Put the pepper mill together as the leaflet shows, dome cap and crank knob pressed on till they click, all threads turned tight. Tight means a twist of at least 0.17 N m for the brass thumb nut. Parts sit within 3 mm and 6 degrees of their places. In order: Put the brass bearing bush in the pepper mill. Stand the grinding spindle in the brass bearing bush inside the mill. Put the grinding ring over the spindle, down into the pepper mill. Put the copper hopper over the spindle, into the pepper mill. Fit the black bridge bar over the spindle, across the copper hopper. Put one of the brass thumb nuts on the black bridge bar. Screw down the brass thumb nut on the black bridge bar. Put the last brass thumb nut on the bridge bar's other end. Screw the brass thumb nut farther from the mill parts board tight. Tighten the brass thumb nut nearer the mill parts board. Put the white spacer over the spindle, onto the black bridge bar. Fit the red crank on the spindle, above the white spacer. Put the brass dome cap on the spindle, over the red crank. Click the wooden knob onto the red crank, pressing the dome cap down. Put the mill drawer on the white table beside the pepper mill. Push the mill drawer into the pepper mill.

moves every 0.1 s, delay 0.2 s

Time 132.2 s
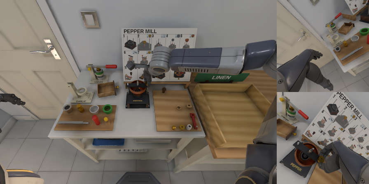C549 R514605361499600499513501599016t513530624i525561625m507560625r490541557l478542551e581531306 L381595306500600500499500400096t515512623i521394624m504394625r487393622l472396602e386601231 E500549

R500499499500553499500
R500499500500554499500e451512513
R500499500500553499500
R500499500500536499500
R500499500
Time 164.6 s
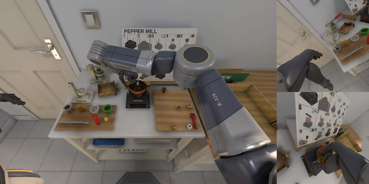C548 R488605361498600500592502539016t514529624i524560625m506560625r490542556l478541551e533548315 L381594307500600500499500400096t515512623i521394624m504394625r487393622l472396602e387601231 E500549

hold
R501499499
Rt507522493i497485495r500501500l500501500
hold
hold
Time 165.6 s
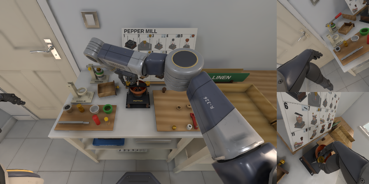C548 R488605361499600500594501535018t514528625i524561626m506560625r490543556l478542551e531549314 L381594307500600500499500400096t515512623i521394624m504394625r487393622l472396602e387600231 E500549

R500499500500450500500t500497500i500503500m500504500
R500499499500450500500t500496500i500504500m500503500
R500499498499450500500m500502500e548493500
R500498498500449500500t500501500i500504500m500503500r500498504l500499501
R500499498500450501500t501502500i499502500r500499504l501497503e547503496
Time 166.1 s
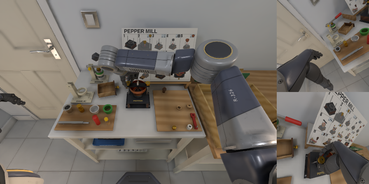C549 R487605361500600499533501594027t514523625i524566626m506565625r490543556l478542551e555543316 L381594306500600500499500400096t515512623i521394624m504394625r487393622l472396602e387600231 E500549

R501499498500451501500t501503500r500497504l501497504
R501499499500453501500i500500499r500499505l501499505e536511494
R501500499500456500500l500500504e527510494
R500499500500459500500r500501503l500500503
R500499500500460501500r500500502
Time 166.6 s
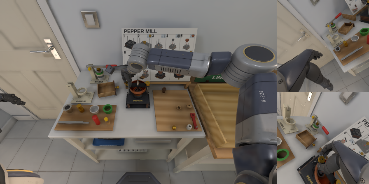C549 R487605360502600499445502584026t515526625i524568625m506567625r490540563l479539557e576547313 L381594306500600500499500400096t515512623i521394624m504394625r487393622l472396602e386601231 E500549

R501500500500459501500r500500502l500500502e504528501
R502500499500459500500
R501500499501458500500
R501500499501455500500
R501500498500451500500l501500500
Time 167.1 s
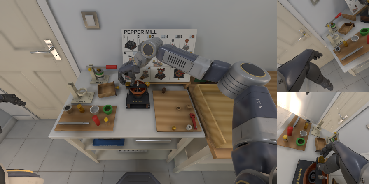C548 R487606361501600499402501522027t515526625i524568625m506567625r490540566l478539560e576562314 L381595306500600500499500400096t515512623i521394624m504394625r487393622l472396602e387601231 E500549

R501500498500452500500
R501500498501456500500
R501500498501464499500
R501499498501480499500
hold
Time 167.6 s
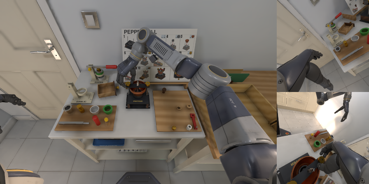C549 R487606360501600500418501443027t515526625i524568625m506567625r490540566l479539560e551563318 L381595306500600500499500400096t515512623i521394624m504394625r487393622l472396602e387601230 E500549

Rt499502499
hold
hold
R501499499500501500500t500502500i500499500m500498500
R501499499500502500500t501500500i500496500m500495500
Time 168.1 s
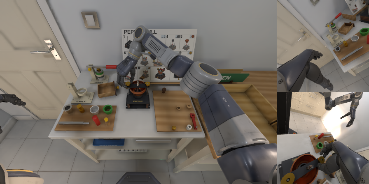C549 R487606360501600501421501438026t515526624i524568625m506567625r490540566l479539560e549562318 L381595306500600500499500400096t515512623i521394624m504394625r487393622l472396602e387601230 E500549

R501500499500503500500m500495500
R501500498500504500500t500499500i500495500m500495500
R501499498500509500500i500495500m500495500
R501499499500516500500i500495500m500495500e522503500
R502500500501529500500i499495500m500499499
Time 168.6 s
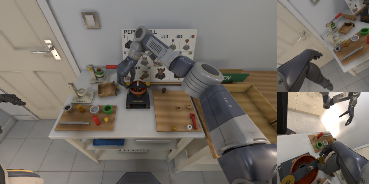C549 R487606360502600500416502446021t515525624i524562625m506561626r490540566l479539560e553563318 L381595306500600500499500400096t515512623i521394624m504394625r487393622l472396602e387601230 E500549

R503499500501542500500t501506499i499498499m500497498
R503499500500548501500t502515497i499495498m500493497r500500498l500500498e547499492
R502499500500548501500t502522494i498492497m499488495r500500497
R502499500500545501500t502522493i498490496m499486494l501500497
R501499500501543501500t502522493i498489496m499484493r500500497e516477495
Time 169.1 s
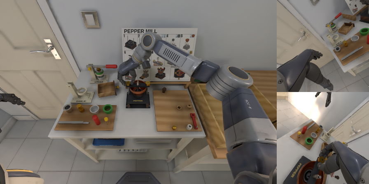C549 R487605360502600499401502516017t515528624i524560625m506561626r490540564l479539558e574562315 L381594306500600500499500400096t515512623i521394624m504394625r487393622l472396602e386601231 E500549

R501498500501541500500r500500497l501500497
R502498499500541500500r500500497
R502499499500542501500r500500497l500500498e489481502
R502499499500544501500r500500497l500500498
R502499499500546500500
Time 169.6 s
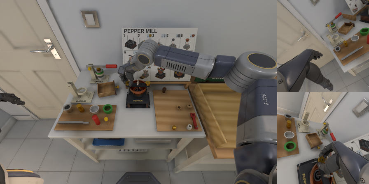C549 R487605361501600499442501582016t515528624i524559625m506561626r491540560l479539554e577550313 L381594306500600500499500400096t515512623i521394624m504394625r487393622l472396602e387600231 E500549

R502499498499547500500t501519494i498491497m500486494r499501498l500501498e462486506
R502499498499549500500t501521493i498490496m499485493
R502499498500549499500m499485493
R502499498500549499500r500501499l500501499e451501502
R502499498500549500500i498490497
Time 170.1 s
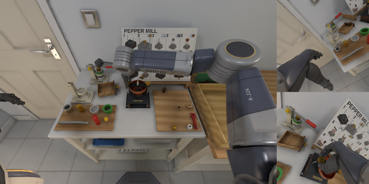C549 R487605361499600499527501596016t515528624i524559625m506560626r490541557l479540552e557545316 L381594306500600500499500400096t515512623i521394624m504394625r487393622l472396602e387600231 E500549

R502499498500549500500t501518494i498492497m500487494r500501499l500501499
R502499498499549500500t500515496i499494498m500488495r500502499e452511493
R501499497499544500500
R501499497500525500500
R501499497500508500500t501518495i498493498m498487494
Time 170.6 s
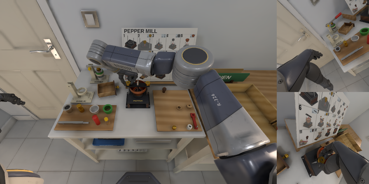C549 R488605361499600499593501537017t515528624i524559625m507561626r490543556l478542551e532549314 L381594306500600500499500400096t515512623i521394624m504394625r487393622l472396602e387600231 E500549

Rt502520493i498492497m498486493
Rt502523493i498490497m499485493
Rt501522493
R501499498500500500500t500522493
hold
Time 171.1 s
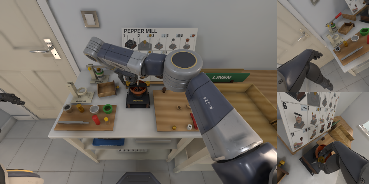C549 R488605360499600499595501530017t516528624i524559625m507560626r490543556l478542551e530550314 L381594306500600500499500400096t515512623i521394624m504394625r487393622l472396602e387600230 E500549

hold
hold
R501499498500496501500t499518495i498492497m498488495
R500499498500491501500t500507498i499497499m499495498
R500499499500475501500t500499500i500501500m500501500
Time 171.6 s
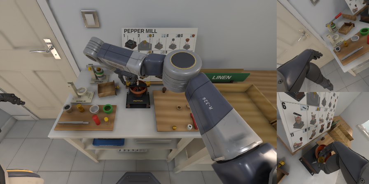C549 R488605360499600500595501530017t516528624i524559626m507560626r490543556l478542551e530550314 L381594306500600500499500400096t515512623i521394624m504394625r487393622l472396602e387600230 E500549

R500499499500457501500t500498500i500502500m501502500e539489508
R500499499500449500500t500497500i500502500m501503500
R500499499500449500500t500496500i500503500m501503500e547490503
R500500499500449501500t499497500i499506499m500506499r500499502l500499501
R500500499500450501500t499501500i499505499m499505498r500498506l501498505e549498498
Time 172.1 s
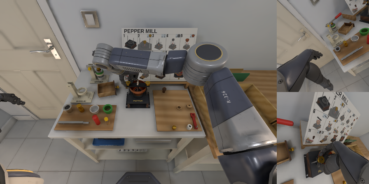C548 R487605361500600499550501587025t516524624i525563626m508565627r490543556l478542551e550545317 L381594306500600500499500400096t515512623i521394624m504394625r487393622l472396602e386600231 E500549

R501499498500450500500t499503500i499503500m499502499r500499504l500499504
R501498499500450500500r500499503l500499503e543507494
R501499499500453501500i500499500r500498504l500500502
R501499499500457501500m500499500e528512494
R501500500500459501500r500499503l500500502e518513496
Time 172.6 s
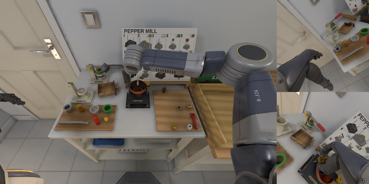C548 R487605360501600498459502591027t515526624i523568625m507568625r490540562l478540556e573548314 L381594306500600500499500400096t515512623i521394624m504394625r487393622l472396602e386600231 E500549

R501499500500460501500r500500502
R501499499501460501500l500500502
R501500499501459500500r500501501
R501500499500457500500l501499502
R501500499500455500500
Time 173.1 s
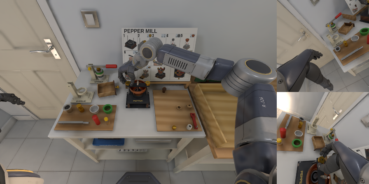C549 R487605360501600499407502537026t515526624i524567625m507568625r490540566l478540558e578559314 L381594306500600500499500400096t515512623i521394624m504394625r487393622l472396602e386600231 E500549

R501500499501452500500
R501500498501452500500
R501500498501456500500
R501499499501464500500
R501499499500480499500
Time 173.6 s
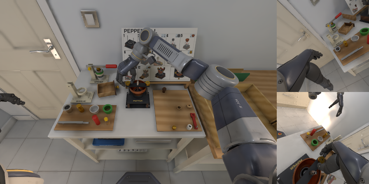C549 R487605360501600500411501453027t516526624i524567625m507568625r490540566l479539560e557564318 L381594306500600500499500400096t515512623i521394624m504394625r487393622l472396602e386600231 E500549

R502499498500494499500t499501500
R502499499
R502499500501500500500
Rt499502499
Rt499502499
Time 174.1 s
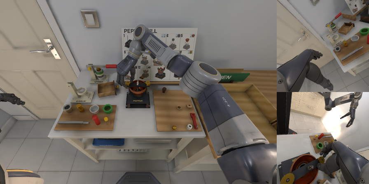C549 R487605360501600500421501438027t515525625i524567625m507568625r490540566l479539560e548562318 L381594306500600500499500400096t515512623i521394624m504394625r487393622l472396602e386600231 E500549

Rt500501500i500496500m500495500
R501500498500501500500t501500500
R501500498500502500500i500496500m500495500
R501499498500503500500i500495500m500495500e504498500
R501499498500506500500m500495500e510497500
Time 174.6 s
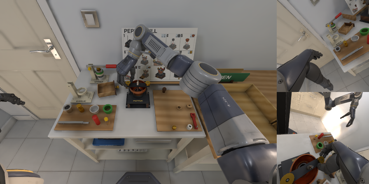C549 R487605360501600500420501439023t515525624i524563625m507563625r490540566l479539560e549562318 L381594306500600500499500400096t515512623i521394624m504394625r487393622l472396602e387600231 E500549

R502499499500510500500i500495500m499500500
R502499499500518500500t500504499i500499499m499499499
R502500500501532500500t501513497i499496498m499494497r500500498l500501498
R502500500501544500500t501520495i498492497m500489496r500500497l501500497
R502499500500548501500t502521494i498491497m500488495l501500497e544500492
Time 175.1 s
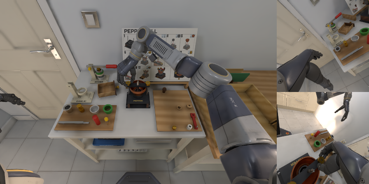C549 R487605360502600500406502467019t515527624i524560625m506561625r490540565l479539559e562564317 L381595306500600500499500400096t515512623i521394624m504394625r487393622l472396602e387601231 E500549

R502499499500547501500t502520494i498489497r500500497l501500497
R501499499500545501500m499487494r500500497
R501499499500542500500i498490496r500500497l500500498e513477496
R502499499500541500500r500500497l500500498
R502499499500541500500
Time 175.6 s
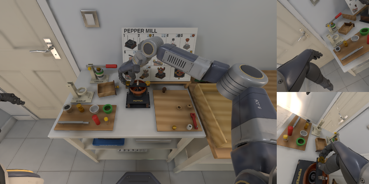C549 R487605360501600499413502550017t514528624i524559625m507561626r491540561l479539555e579558313 L381594306500600500499500400096t515512623i521394624m504394625r487393622l472396602e386600231 E500549

R502499498500541500500r499501497l500501498
R502499498500544500500
R502499498500546499500
R501499498500548499500t503519494m499486494r500501499l500501499e459488507
R501499498500549499500
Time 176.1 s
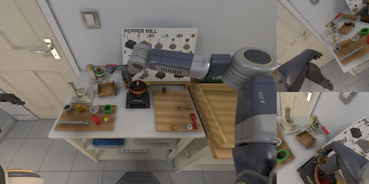C549 R487605361499600498476502597017t515529624i524560625m507561626r490541557l479540552e571547315 L381594306500600500499500400096t515512623i521394624m504394625r487393622l472396602e387600230 E500549

R502499498500549499500e451497504
R501499498500549499500r500502499l500501499
R501499498500549499500
R501499498499549499500e449510496
R501499498499550500500
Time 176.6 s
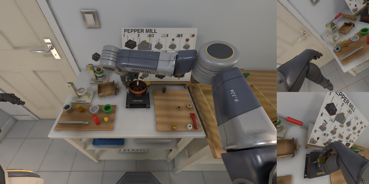C549 R488605361498600500563501578017t515528624i524559625m506561625r490543556l478542551e546547317 L381594306500600500499500400096t515512623i521394624m504394625r487393622l472396602e387600231 E500549

R501499497500542499500
R501499497500522499500
hold
R501499498499501500500t501518494i499491497m499488494
Rt501513496i499494498m499490495
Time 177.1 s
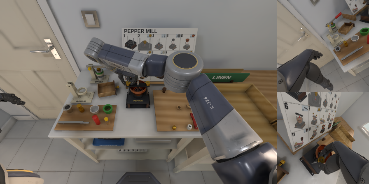C549 R488605361499600500595501532017t515528624i523559625m506561625r490543556l478542551e531551314 L381594306500600500499500400096t515512623i521394624m504394625r487393622l472396602e387600231 E500549

hold
R500499498m500491496
Rt501515496i498493498m500490496
Rt500509498i499496499m500494498
R500499498501498500500t500501500i500499500m500499500
R500499498500489500500t500499500i500501500m500501500e511494501
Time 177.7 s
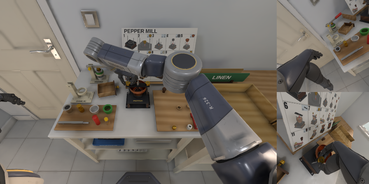C549 R488605361499600499595501531017t515528624i523560625m506561625r490543556l478542551e530551314 L381594306500600500499500400096t515512623i521394624m504394625r487393622l472396602e387600231 E500549

R500499499500471501500t500497500i500502500m500502500
R501499499500456501500t500497500i500502499m500502499
R501499499500450500500e546490506
R501499499500449500500t500501500
R500499499500450500500e548492499
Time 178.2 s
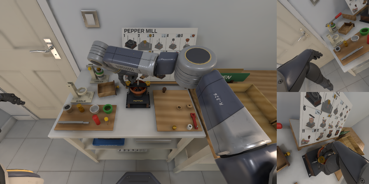C549 R488605361499600499569502573024t515525624i524564625m506564625r490543556l478542551e547547317 L381594306500600500499500400096t515512623i521394624m504394625r487393622l472396602e387600231 E500549

R500499498500450501500i500502500m500503500r500499501l500499501
R501499498500450501500i500503500r500499502e546505495
R501499499500451501500r500497503l501497503
R501499499500454500500r500497503e531510494
R501500500500457500500i500501501r500499506l501499505e522510495
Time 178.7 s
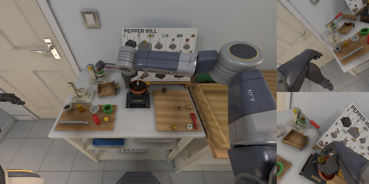C549 R487605361501600498480502598025t516526624i524566625m506567625r490542557l478541552e571547315 L381594306500600500499500400096t515512623i521394624m504394625r487393622l472396602e386600231 E500549

R500499500500459501500
R500499499500460501500r500500503
R501500499501460501500r500500502l500500502e501527502
R502500500501459500500r500500502
R502500499500457500500l500500502
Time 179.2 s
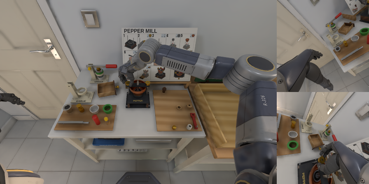C549 R487605360501600499415502553026t516526624i524567626m506567625r490540564l479539557e579557313 L381594306500600500499500400096t515512623i521394624m504394625r487393622l472396602e386600231 E500549

R501500498500454500500e468513509
R500500498501451500500r500500501
R500500498501453500500
R501500499501457500500
R502499499501468500500
